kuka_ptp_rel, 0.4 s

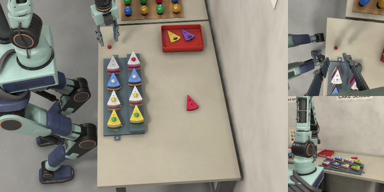R joints 13 4 23 137 -2 39 90, 334 51 85, 1 0 -100, 98 20 1, 52. Torso joints 223. Base. Camera 248 -1153 1365, 11 56 -82, 98 -21 -2

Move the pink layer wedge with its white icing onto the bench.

PTP_REL {A1 7.93, A2 -2.14, A3 -7.60, A4 0.55, A5 1.45, A6 1.42, A7 -16.87}
GRIP(61.3)
